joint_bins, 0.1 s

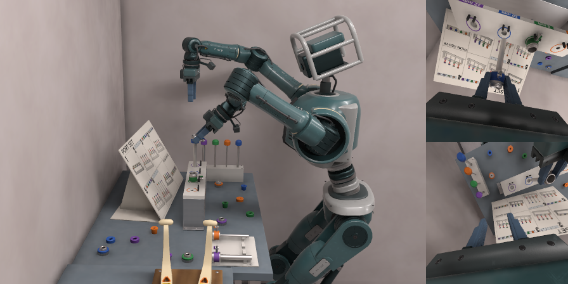R joints 127 18 -113 58 -55 101 -143, 539 -142 1140, -1 0 -100, 0 100 0, 45. L joints 125 14 -113 113 -108 76 -70, 488 29 1020, 70 10 -71, -15 99 -1, 29. Torso joints 336. Base. Camera 189 1678 1525, 14 -95 -29, -99 -15 2

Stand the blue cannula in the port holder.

128 128 128 128 128 128 128 104 125 127 126 128 125 127 131 43 128 128 128 128
